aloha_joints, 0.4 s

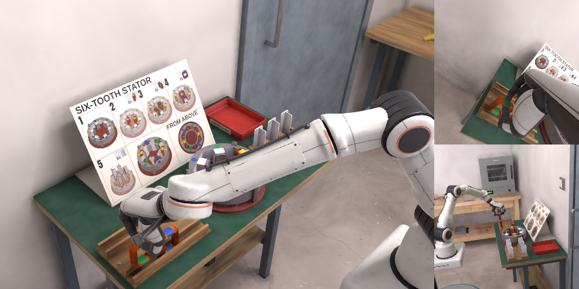R joints -57 29 85 -60 59 66, 530 527 90, 5 0 -100, 100 1 5, 4, tips 25 47 154, 26 83 156, 9 61 94, -14 58 85, -30 58 76. Torso joints 388. Base. Camera -103 924 961, 56 -56 -61, -68 -73 4
[-0.999, 0.512, 1.486, -1.045, 1.023, 1.145, 0.03, 0.025, 0.047, 0.154, 0.026, 0.083, 0.156, 0.009, 0.061, 0.094, -0.014, 0.058, 0.085, -0.030, 0.058, 0.076, 0.388, 0.000, 0.000, 0.000]

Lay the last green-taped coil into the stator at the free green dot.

[-0.959, 0.413, 1.474, -1.022, 1.125, 1.023, 0.00, 0.026, 0.060, 0.148, 0.028, 0.070, 0.149, 0.009, 0.062, 0.091, -0.014, 0.060, 0.080, -0.030, 0.059, 0.072, 0.388, 0.000, 0.000, 0.000]
